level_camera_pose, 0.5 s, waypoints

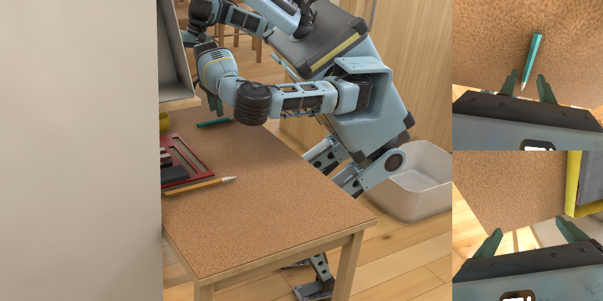R -109 667 1777, -21 98 -3, -85 -20 -48, 110. L 0 744 1565, 18 98 10, -49 0 87, 40. Base. Camera 796, 2 50 87, 100 -4 0
R473667694479598497415480452110 L500686641518598510451500587040 B500500500

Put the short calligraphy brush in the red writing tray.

L500693641518598510451500587036
